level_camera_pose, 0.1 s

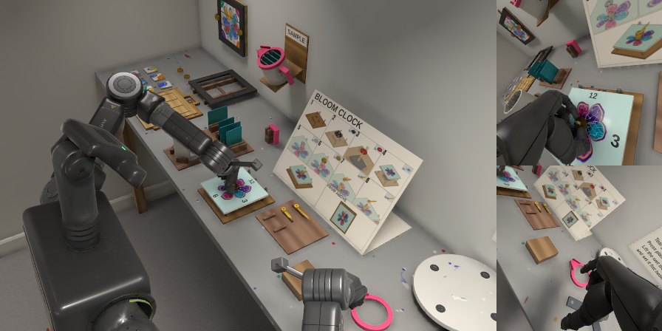R 173 846 574, 0 100 0, 56 0 83, 61, tips 15 -5 125, 15 99 125, 6 43 74, -10 41 65, -21 39 59. L -50 942 1061, 0 100 0, -18 0 -98, 8, tips 18 -30 107, 18 -63 108, 7 -44 65, -10 -40 58, -21 -40 52. Base. Camera 979, 0 63 78, 100 0 0
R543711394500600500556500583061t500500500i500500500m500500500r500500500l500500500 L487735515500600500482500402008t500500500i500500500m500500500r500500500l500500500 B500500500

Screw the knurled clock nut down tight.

Rt500499500i500500499r500500499 L488736516500600500436500423000t500486493i502514492m500500499l500500499
